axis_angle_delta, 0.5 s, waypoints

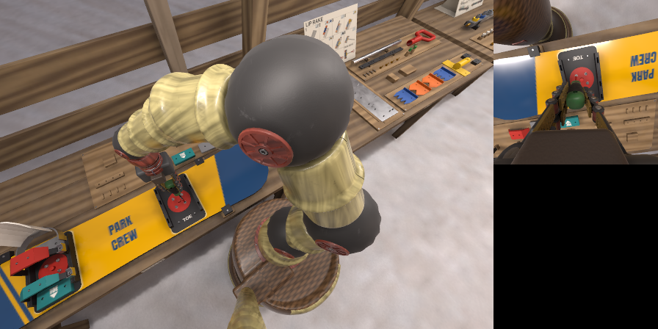R 400 210 207, 0 0 -100, 23 97 0, 31. Base. Camera 27 155 867, 38 -28 -88, -59 -81 0

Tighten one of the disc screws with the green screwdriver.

position: -0.2 -0.1 -0.4; rotation: 0.01 0.00 -1.00 50.1; gripper: 2.2
base: 0.0 0.0 0.0
